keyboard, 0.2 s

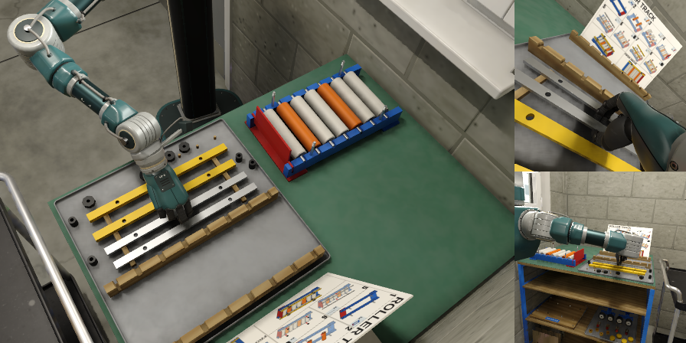R -131 987 479, 4 100 -5, 55 -7 -83, 14, tips 15 32 124, 24 61 125, 6 62 125, -10 40 66, -21 39 59. Base. Camera 1013, 5 86 51, 100 -5 0

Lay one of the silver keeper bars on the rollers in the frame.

> r1 x14 thumb 1 8 -3 index -1 -4 -2 middle 0 -4 -2 ring 0 0 -1 little 0 0 -1
